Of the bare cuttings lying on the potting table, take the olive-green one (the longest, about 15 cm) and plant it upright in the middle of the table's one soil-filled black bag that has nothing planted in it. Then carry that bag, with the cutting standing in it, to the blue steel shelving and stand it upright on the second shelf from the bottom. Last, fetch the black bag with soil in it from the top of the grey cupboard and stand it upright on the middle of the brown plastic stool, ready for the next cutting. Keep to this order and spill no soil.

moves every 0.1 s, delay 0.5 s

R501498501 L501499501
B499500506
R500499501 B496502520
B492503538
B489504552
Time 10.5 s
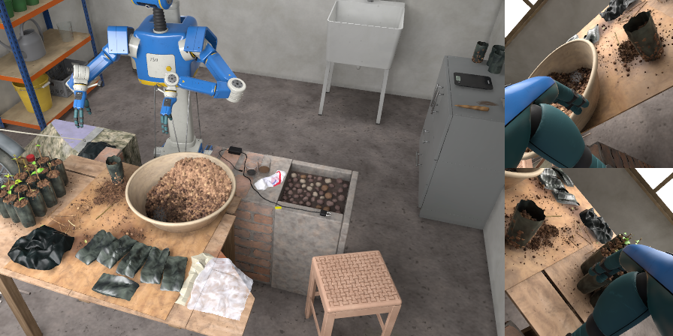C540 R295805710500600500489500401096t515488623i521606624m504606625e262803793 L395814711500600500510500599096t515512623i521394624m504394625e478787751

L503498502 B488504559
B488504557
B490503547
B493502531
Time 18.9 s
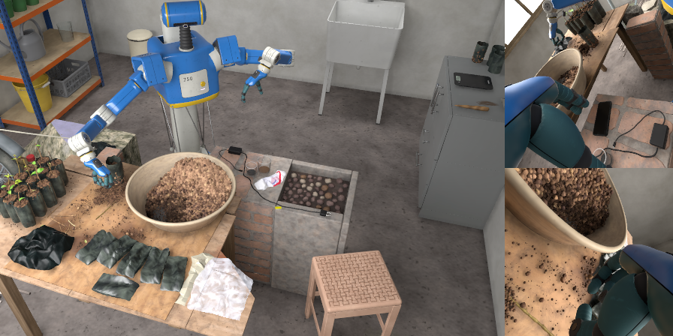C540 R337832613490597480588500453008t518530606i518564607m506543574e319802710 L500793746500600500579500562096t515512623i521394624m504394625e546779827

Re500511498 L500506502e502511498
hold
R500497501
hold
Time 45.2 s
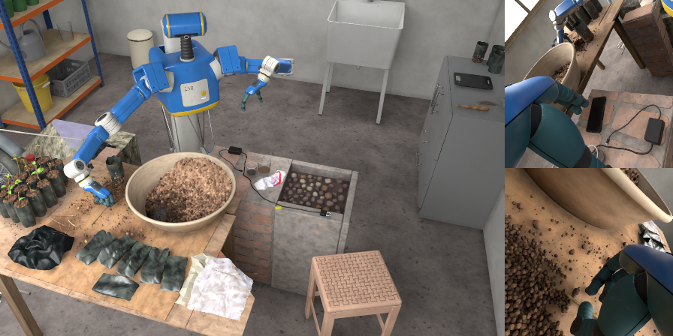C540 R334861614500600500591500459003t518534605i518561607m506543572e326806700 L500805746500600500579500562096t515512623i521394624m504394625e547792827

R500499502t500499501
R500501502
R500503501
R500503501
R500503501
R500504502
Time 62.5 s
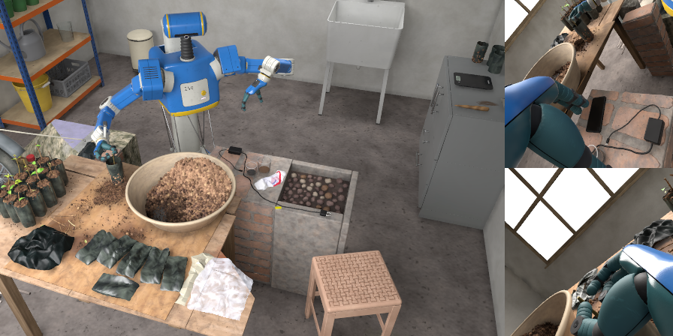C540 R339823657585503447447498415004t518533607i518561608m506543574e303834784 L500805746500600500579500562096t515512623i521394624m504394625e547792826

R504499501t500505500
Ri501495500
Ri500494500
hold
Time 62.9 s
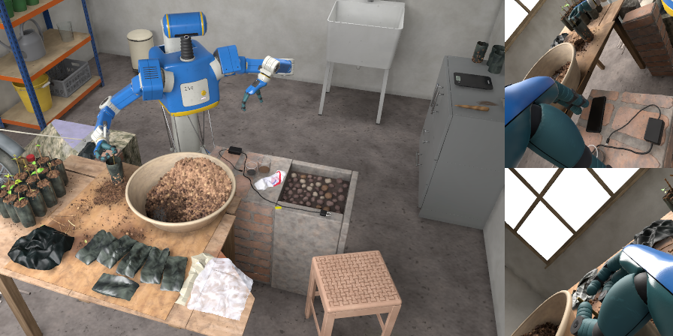C540 R339822657585503447447498415004t518533607i518561608m506543574e303834784 L500805746500600500579500562096t515512623i521394624m504394625e547792826

Rt500501500i500496500
Rt500502500
Rt500500499i500498499
R499502501t500502498i501496497m500500499
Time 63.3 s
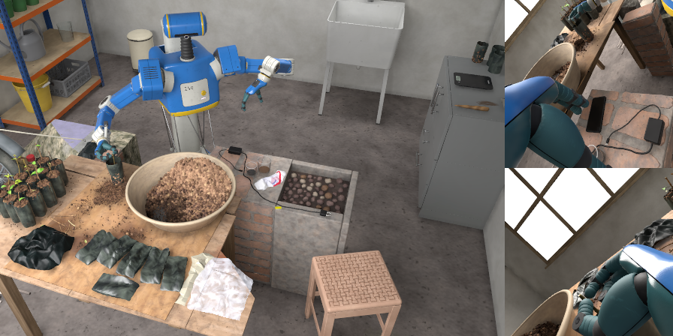C540 R340822657585503447447498415000t518537607i519556608m506543574e302833784 L500805746500600500579500562096t515512623i521394624m504394625e547792826

R497506501t500504497i501494496m500500497
R497508501
R497507500t500506497i501494497m500500497
R498504501t501506497m500500497
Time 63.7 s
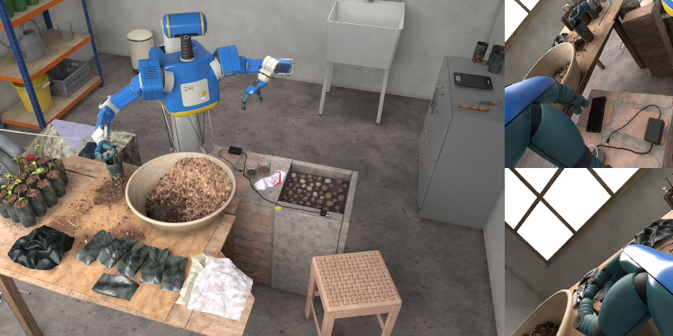C540 R340823657585503447447498415000t518538607i519553609m506543574e302833784 L500805746500600500579500562096t515512623i521394624m504394625e547792826

R499501501m500500497
Ri501494496m500500497
hold
Rm500500497
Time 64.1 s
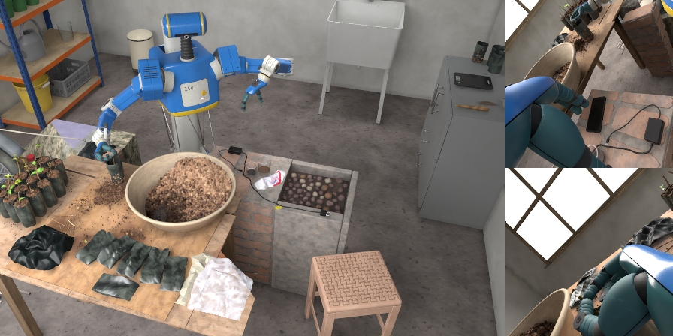C540 R339825657585503447447498415000t518537606i519552608m506543571e305836785 L500805746500600500579500562096t515512623i521394624m504394625e547792826

hold
Rm500500497
Rt500505497i501496497
Rt500502499i500499499m500500501
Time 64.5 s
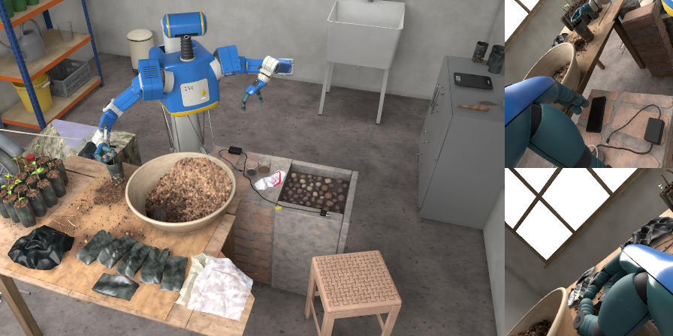C540 R339826657585503447447498415000t518537607i519552608m506543568e306838785 L500805746500600500579500562096t515512623i521394624m504394625e547792826

Rt500499500i500501500
Rt500496500i499503500
Rt500494501i499505500
Rt499486501i498518500m500501503
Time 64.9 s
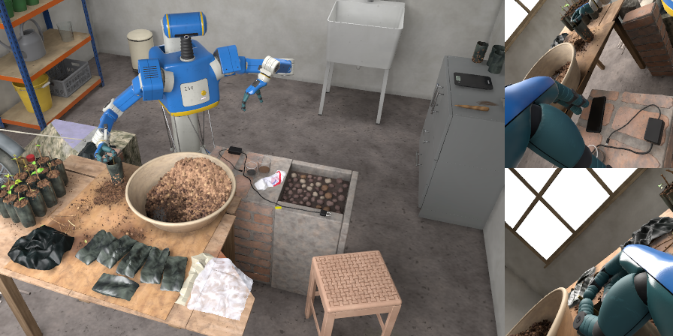C540 R339826657585503447447498415000t518537607i519552608m506543565e306838785 L500805746500600500579500562096t515512623i521394624m504394625e547792826

Rt499490500i498516499m500501504
Rt500493500i499511499m500499505
Rt500498499m500500505
Rm500500504
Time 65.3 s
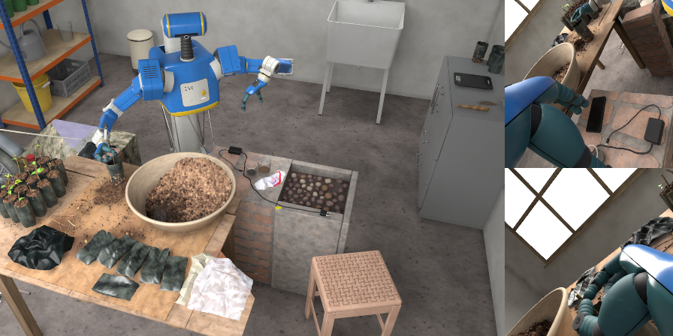C540 R339826657585503447447498415000t518535606i519554608m506543566e306838785 L500805746500600500579500562096t515512623i521394624m504394625e547792826

R498498502
R491498506500500501500
R483497511501500502500
R476496516502500502500
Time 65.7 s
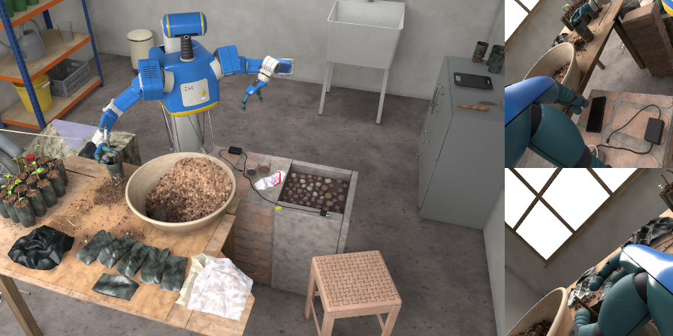C540 R339826657585503447447498415017t517524607i517570608m506543571e306838785 L500805746500600500579500562096t515512623i521394624m504394625e547792826

R472496519502500503500
R472500519503501504500
R474506518504500505500
R484518513505500507500
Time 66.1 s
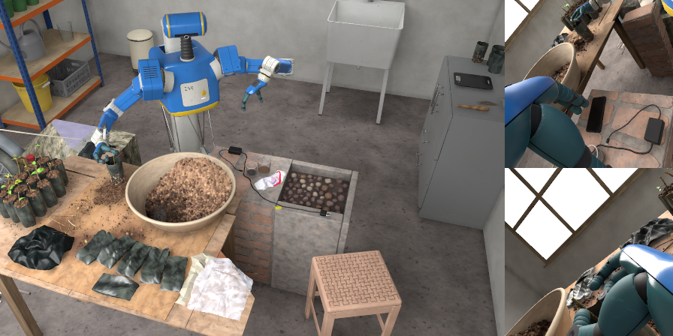C540 R337826658585504447447498415018t517524606i517570608m506544574e307838785 L500805746500600500579500562096t515512623i521394624m504394625e547792826

R493527509506500509500e497491509
R500526505506500508500
R501519503504500506500
R501510502502500503500
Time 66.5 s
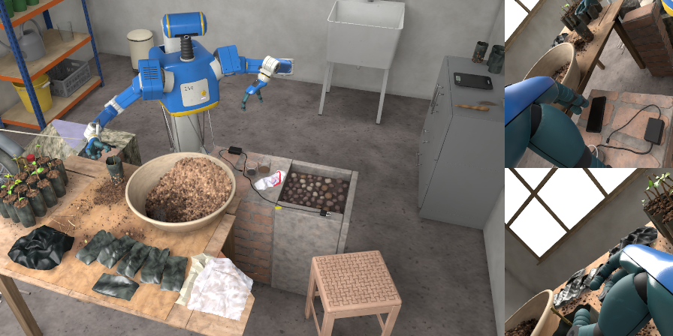C540 R326826665584511447447499415018t517524606i517570608m506544574e307837792 L500805746500600500579500562096t515512623i521394624m504394625e547792826

hold
hold
hold
hold
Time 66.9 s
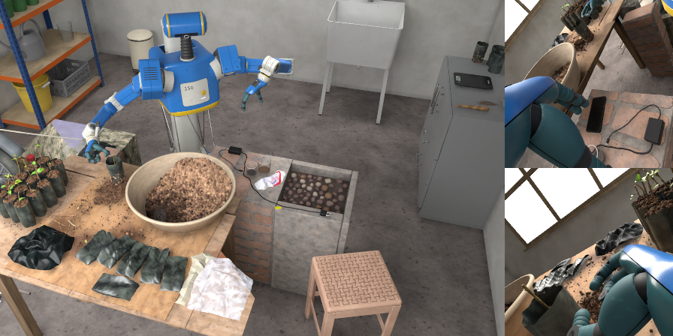C540 R323837669583524449447500415018t517524606i517570608m506544574e307834796 L500805746500600500579500562096t515512623i521394624m504394625e547792826

Rt500498504i499504506m500500505
Rt501489514i500514515m499501521
Rt502476517i501527516m498522542
Rt498469512i503529509m498555544
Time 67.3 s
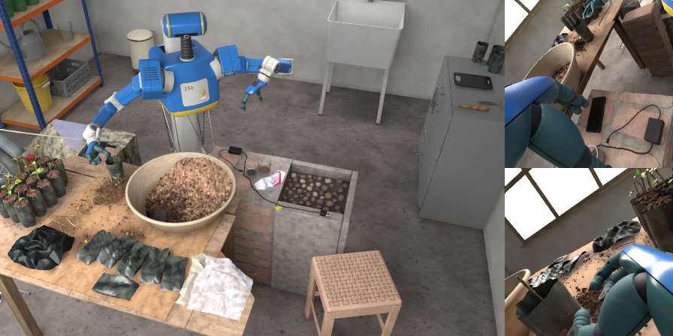C540 R323839669582526449447500415018t517524606i517570608m506544574e306833796 L500805746500600500579500562096t515512623i521394624m504394625e547792826

Rt498476504i505519502m499553528
Rt497488500m500539509
Rt499495499i502502500m500518500
hold
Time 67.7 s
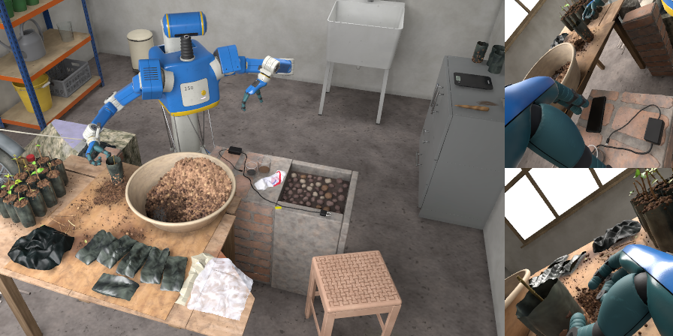C540 R323839669582526449447500415029t518517616i516581620m506543588e306833796 L500805746500600500579500562096t515512623i521394624m504394625e547792826

hold
hold
hold
hold
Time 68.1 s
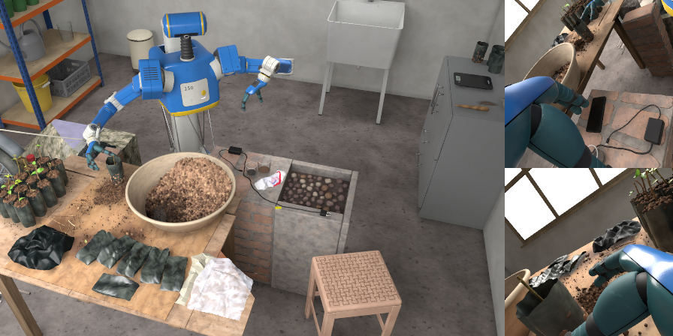C540 R323839669582526449447500415096t516490624i521605624m504600626e306833796 L500805746500600500579500562096t515512623i521394624m504394625e547792826

hold
hold
hold
hold
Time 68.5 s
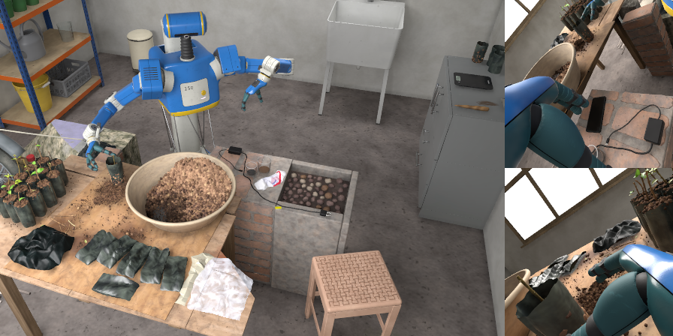C540 R323839669582526449447500415096t516488623i521604625m504606625e306833796 L500805746500600500579500562096t515512623i521394624m504394625e547792826

hold
hold
hold
hold
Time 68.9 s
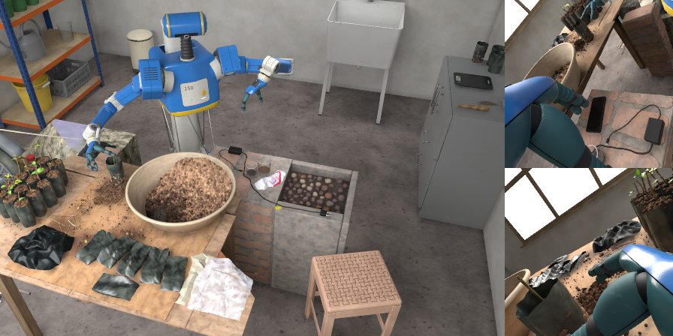C540 R323839669582526449447500415096t516488623i521604625m504606625e306833796 L500805746500600500579500562096t515512623i521394624m504394625e547792826

hold
hold
hold
hold
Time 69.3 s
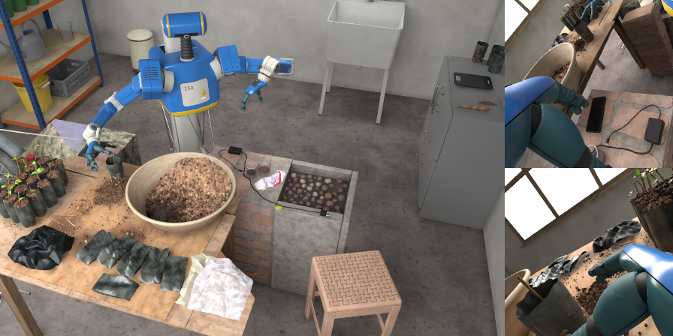C540 R323839669582526449447500415096t516488623i521604625m504606625e306833796 L500805746500600500579500562096t515512623i521394624m504394625e547792826

hold
hold
hold
hold
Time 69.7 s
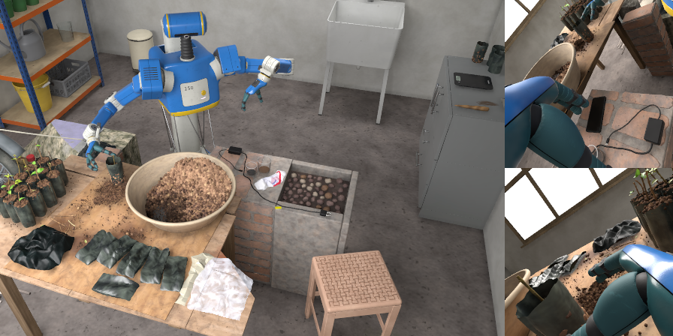C540 R323839669582526449447500415096t516488623i521604625m504606625e306833796 L500805746500600500579500562096t515512623i521394624m504394625e547792826

hold
hold
hold
hold
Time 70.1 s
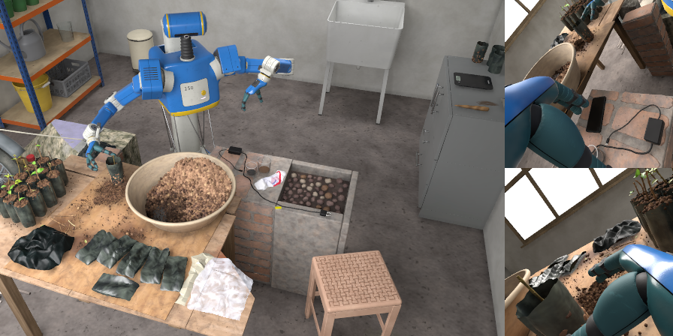C540 R323839669582526449447500415096t516488623i521604625m504606625e306833796 L500805746500600500579500562096t515512623i521394624m504394625e547792826

hold
hold
hold
hold
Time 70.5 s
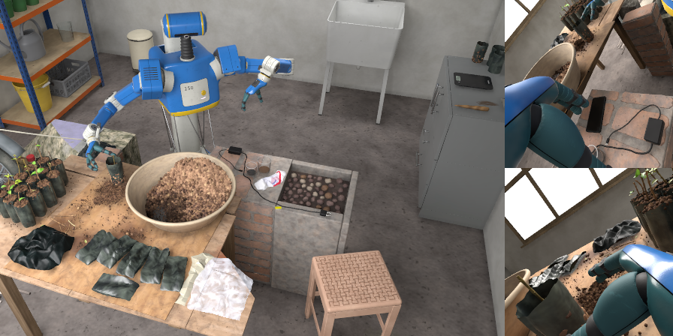C540 R323839669582526449447500415096t516488623i521604625m504606625e306833796 L500805746500600500579500562096t515512623i521394624m504394625e547792826

hold
hold
hold
hold
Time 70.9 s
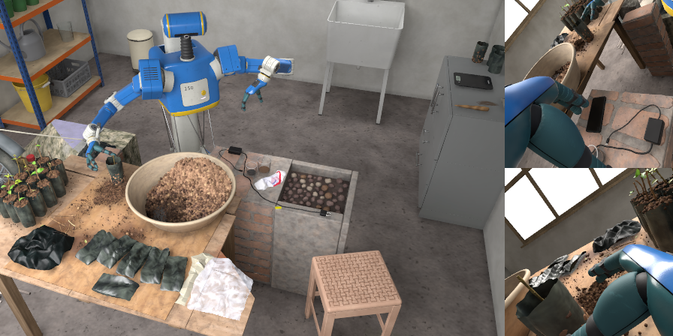C540 R323839669582526449447500415096t516488623i521604625m504606625e306833796 L500805746500600500579500562096t515512623i521394624m504394625e547792826

hold
hold
hold
hold
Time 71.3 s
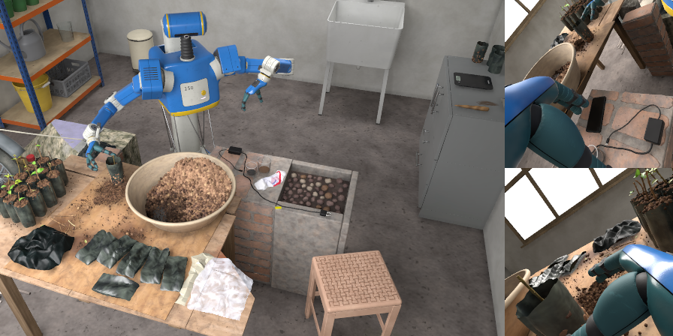C540 R323839669582526449447500415096t516488623i521604625m504606625e306833796 L500805746500600500579500562096t515512623i521394624m504394625e547792826

hold
hold
hold
hold
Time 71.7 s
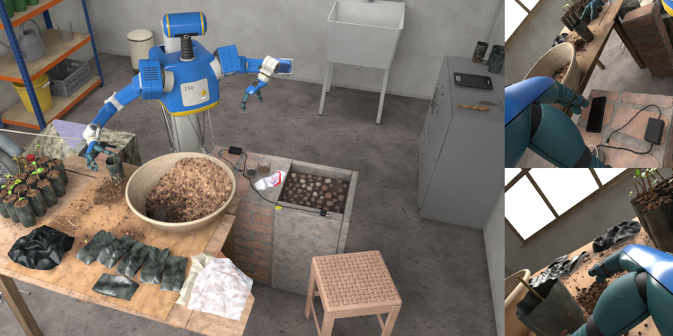C540 R323839669582526449447500415096t516488623i521604625m504606625e306833796 L500805746500600500579500562096t515512623i521394624m504394625e547792826

hold
hold
hold
hold
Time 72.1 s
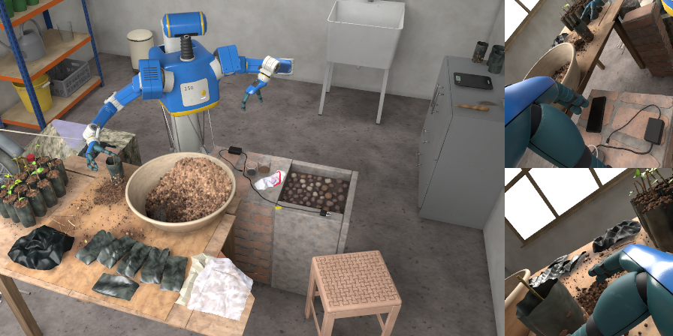C540 R323839669582526449447500415096t516488623i521604625m504606625e306833796 L500805746500600500579500562096t515512623i521394624m504394625e547792826

hold
hold
hold
hold
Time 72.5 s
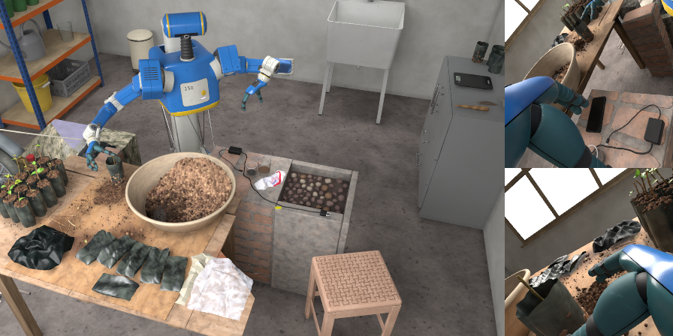C540 R323839669582526449447500415096t516488623i521604625m504606625e306833796 L500805746500600500579500562096t515512623i521394624m504394625e547792826

hold
hold
hold
hold
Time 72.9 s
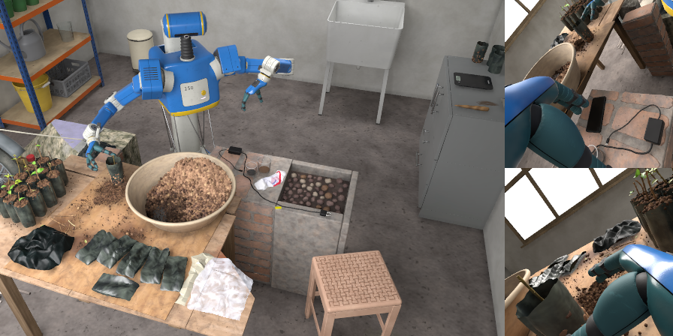C540 R323839669582526449447500415096t516488623i521604625m504606625e306833796 L500805746500600500579500562096t515512623i521394624m504394625e547792826

hold
hold
hold
hold
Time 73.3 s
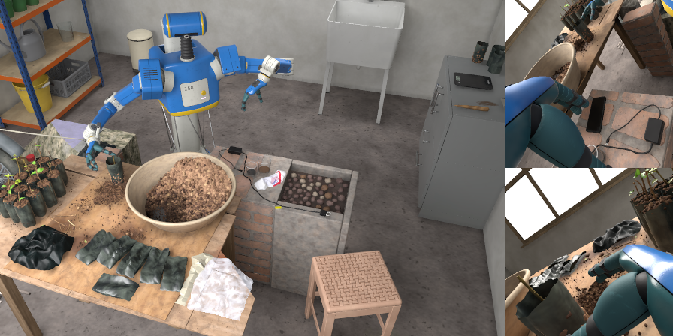C540 R323839669582526449447500415096t516488623i521604625m504606625e306833796 L500805746500600500579500562096t515512623i521394624m504394625e547792826

hold
hold
hold
hold
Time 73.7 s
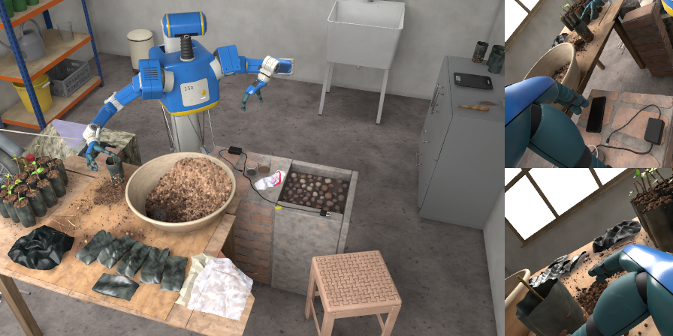C540 R323839669582526449447500415096t516488623i521604625m504606625e306833796 L500805746500600500579500562096t515512623i521394624m504394625e547792826

hold
hold
hold
hold
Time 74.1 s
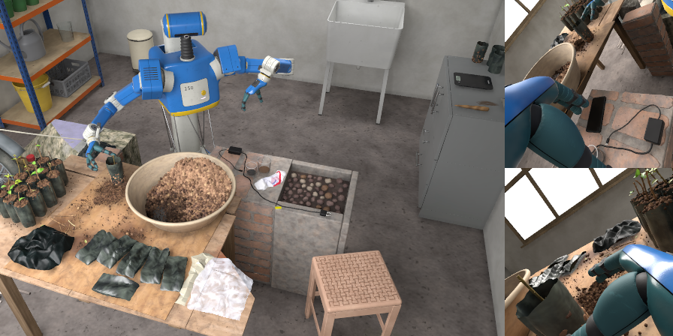C540 R323839669582526449447500415096t516488623i521604625m504606625e306833796 L500805746500600500579500562096t515512623i521394624m504394625e547792826

hold
hold
hold
hold
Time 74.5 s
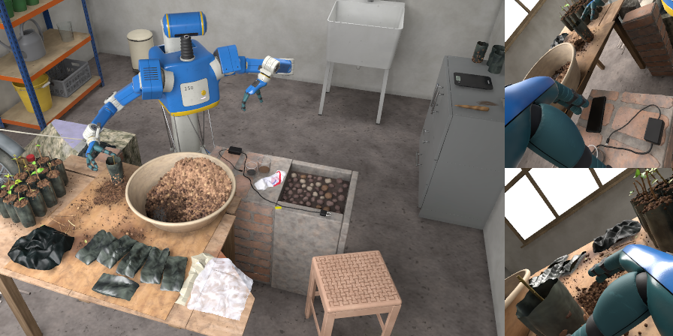C540 R323839669582526449447500415096t516488623i521604625m504606625e306833796 L500805746500600500579500562096t515512623i521394624m504394625e547792826

R507499496t500507502i500495501m500495500
R514499492i500495501
R519499489i500497500m500495500
R521498488501501500500t499502500i500502499m500497500
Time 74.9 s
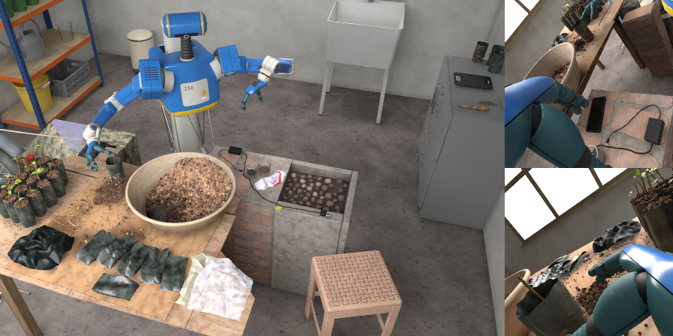C540 R323839669582526449447500415096t516488623i521604625m504606625e306833796 L500805746500600500579500562096t515512623i521394624m504394625e547792826

R521498488i500504498
R519499489500500500500
R516499491t500502500i500506498m500499500
R513498493t500507501i500503499m500497500e494496490
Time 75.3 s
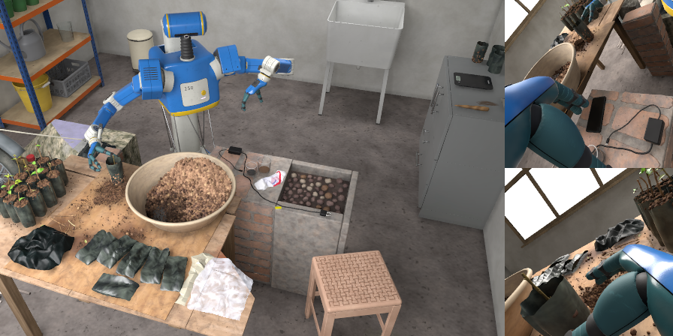C540 R327839667582526449447500415091t516493625i521596627m504602625e305833795 L500805746500600500579500562096t515512623i521394624m504394625e547792826

R507498496t500499500i501504498m500499500e495496494
Rt500498500m500501500
R500499501
Rm500501500
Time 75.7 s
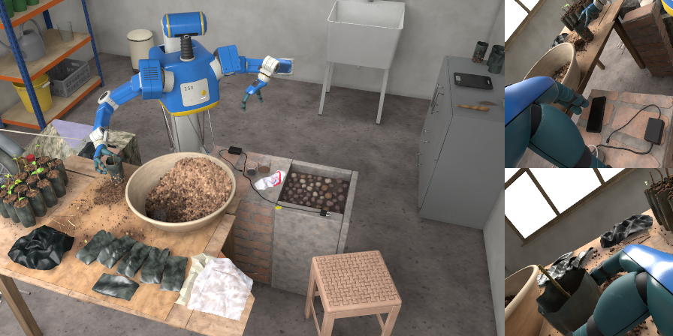C540 R335839662582526449447500415088t515495624i521595627m504599625e301828790 L500805746500600500579500562096t515512623i521394624m504394625e547792826

hold
Rt500503500i500507498m500496500
Ri500509498m500495500
Rt500503500m500495500
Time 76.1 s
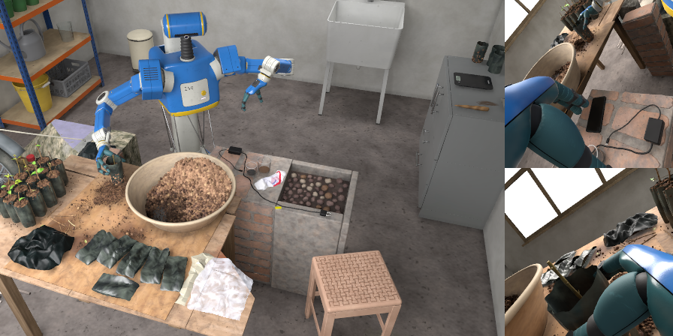C540 R338839660582526449447500415087t515495625i521595627m504599625e299827787 L500805746500600500579500562096t515512623i521394624m504394625e547792826

Rt500503500m500495500
Rt500503500m500495500
Rm500495500
Rt500503500m500495500
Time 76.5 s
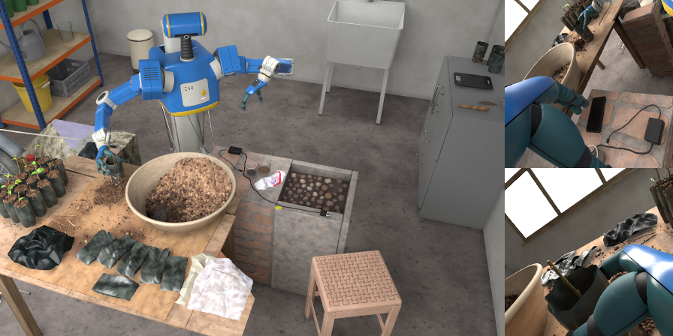C540 R338839660582526449447500415085t515497625i521597627m504597625e299827787 L500805746500600500579500562096t515512623i521394624m504394625e547792826

Rm500495500
Rt500502500m500495500
Rt500502500m500495500
Rt500502500m499500500
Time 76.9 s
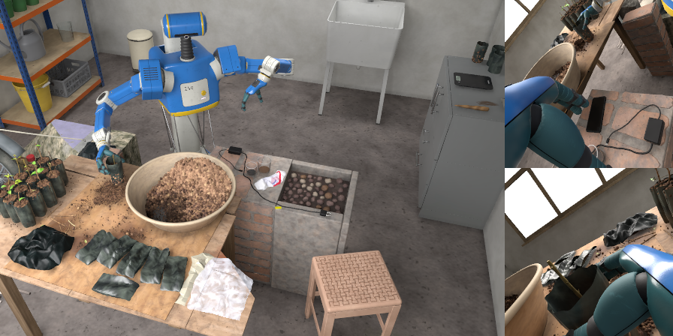C540 R338839660582526449447500415082t515500625i521604625m504591625e299827787 L500805746500600500579500562096t515512623i521394624m504394625e547792826

Rt500502500m500501500
Rt500502500
Rt500502500
Rt500502500
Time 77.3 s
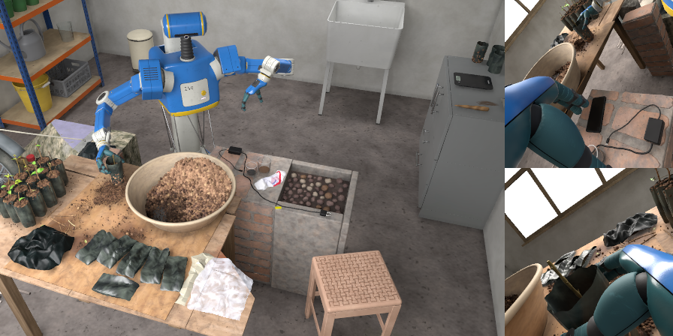C540 R338839660582526449447500415077t515503625i521604625m504586625e299827787 L500805746500600500579500562096t515512623i521394624m504394625e547792826

Rt500502500
Rt500499500
Rt500501500i500496501m500498500
Rt500506500i500493502m500497500
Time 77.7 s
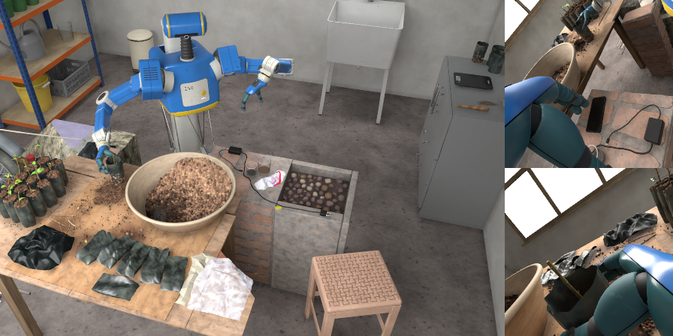C540 R338839660582526449447500415075t515505625i521604625m504586625e299827787 L500805746500600500579500562096t515512623i521394624m504394625e547792826

Rt501509500i500491502m500496499
hold
Rt500508499i500495500m500495499
Rt500507500m500494500
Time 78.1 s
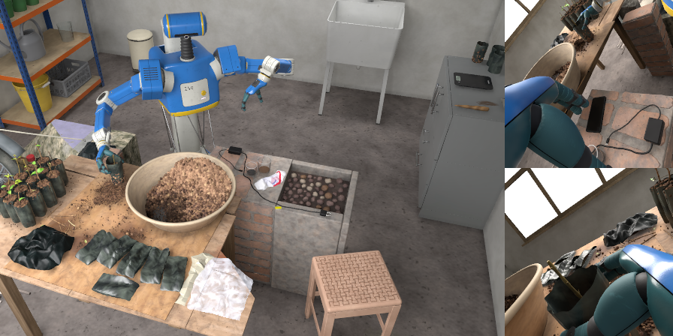C540 R338839660582526449447500415074t515505625i521604625m504586625e299827787 L500805746500600500579500562096t515512623i521394624m504394625e547792826

Ri500498500m500492500
Rt499507500i500498500
Rm500492499
hold
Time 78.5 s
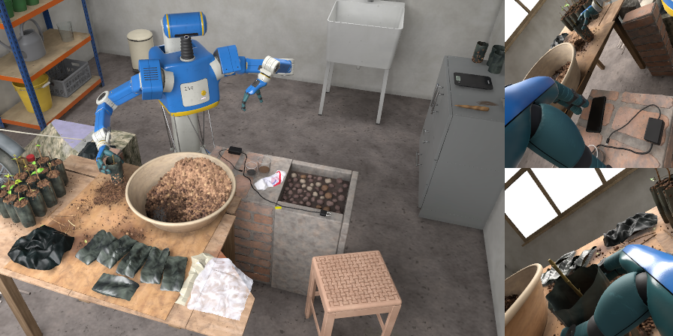C540 R338839660582526449447500415065t516509625i521594627m504585625e299827787 L500805746500600500579500562096t515512623i521394624m504394625e547792826

R500494501t500508500
R500486501
R500478501
R500476501
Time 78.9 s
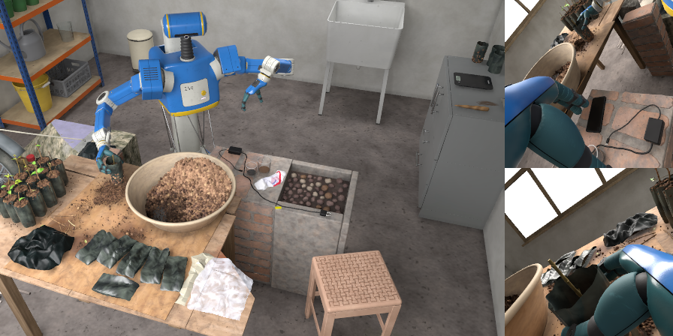C540 R338839660582526449447500415062t515510625i521591627m504584626e299827787 L500805746500600500579500562096t515512623i521394624m504394625e547792826

R500476503
R501476506
R501478513
R502479521
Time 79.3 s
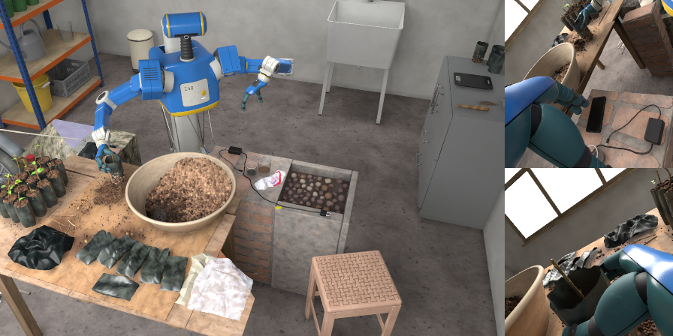C540 R338836660582526449447500415061t514511625i521590627m504584626e299827787 L500805746500600500579500562096t515512623i521394624m504394625e547792826

R503483525
R503486524
R502491517
R501495508
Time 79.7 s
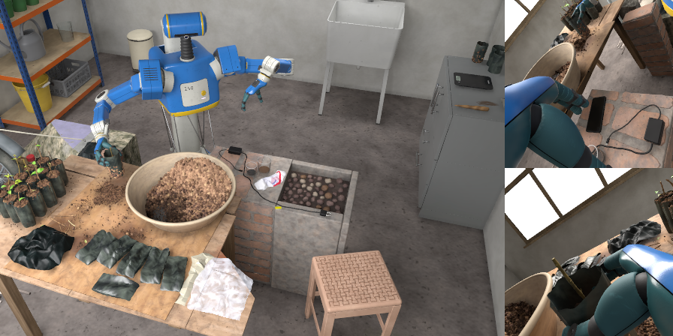C540 R338827661582526449447500415061t514511625i521590627m504584626e298825788 L500805745500600500579500562096t515512623i521394624m504394625e547792826

hold
hold
hold
hold
